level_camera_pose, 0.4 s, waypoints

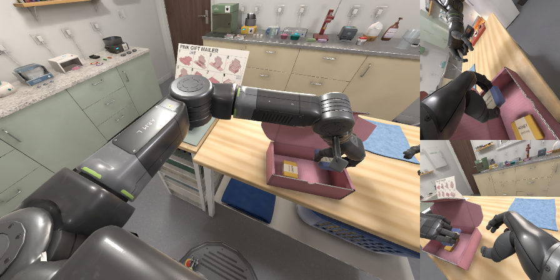R 546 344 219, -77 61 20, 25 0 97, 42, tips 15 18 124, 24 75 126, 6 75 125, -10 40 66, -21 39 60. L 362 393 263, 7 96 26, -97 0 25, 43, tips 16 -15 124, 24 -75 126, 6 -73 126, -10 -43 56, -22 -41 51. Base. Head 24 44. Camera 1355, -2 73 68, 100 3 0
R636586305423561520525500597042t500500500i500500500m500500500r500500500l500500500 L591598316507596526403500525043t500500500i500500500m500500500r500500500l500500500 B500500500 E500500

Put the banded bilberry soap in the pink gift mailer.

R637586305423561520525500597043m500501500l499501500 L591608316507596526403500525028t500482497i499504499m500511496l501501501
